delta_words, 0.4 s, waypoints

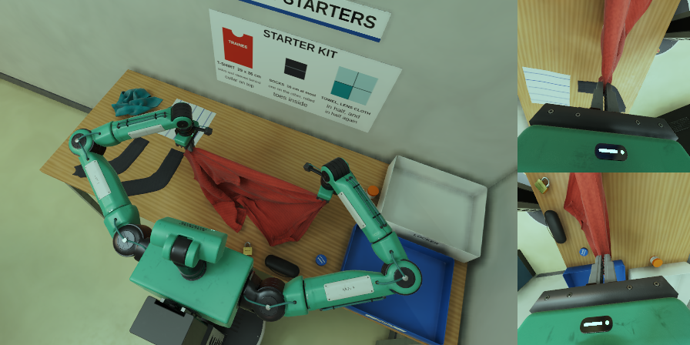R 275 1141 525, -1 100 2, 38 -1 92, 4. L -248 1144 740, 0 100 0, -39 0 -92, 4. Base. Camera 2303, 2 88 48, 100 -3 0

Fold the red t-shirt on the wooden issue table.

R up 40 tipaway 0 close 1 L up 40 tipaway 0 close 3 B500500501
